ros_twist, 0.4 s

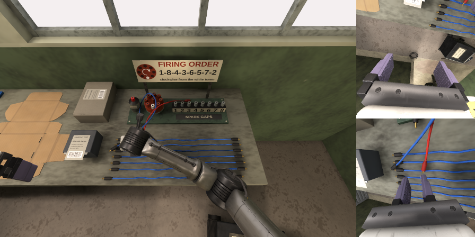R 476 183 111, 31 28 -91, 14 -96 -25, 26. L 312 404 338, 0 0 -100, 0 -100 0, 94. Base. Head 0 58. Camera 229 0 710, 53 0 -85, 0 -100 0

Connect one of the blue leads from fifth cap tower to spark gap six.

right_twist: {linear: {x: -0.009, y: 0.008, z: -0.064}, angular: {x: -0.51, y: 0.27, z: -0.74}}
right_gripper: {position: 0.026}
left_twist: {linear: {x: 0.000, y: 0.000, z: 0.000}, angular: {x: 0.00, y: 0.00, z: 0.00}}
left_gripper: {position: 0.094}
cmd_vel: {linear: {x: 0.000, y: 0.000}, angular: {z: 0.000}}
head: {pan: 0.00, tilt: 0.00}
